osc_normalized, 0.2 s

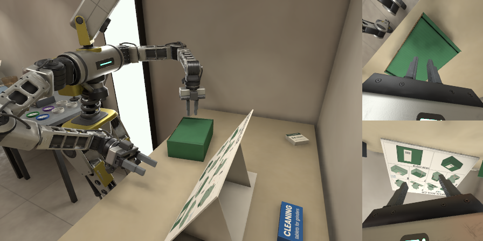R 427 -285 124, 95 -7 -29, -5 93 -36, 80. L 460 109 153, -3 -1 -100, 88 47 -3, 24. Base. Camera 725 -754 548, -31 84 -43, 94 33 -4

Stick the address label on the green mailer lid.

[0.016, -0.346, 0.012, -0.283, 0.036, 0.026, -0.45, 0.088, -0.011, 0.030, 0.005, -0.018, 0.283, 0.57, 0.000, 0.000, 0.000]
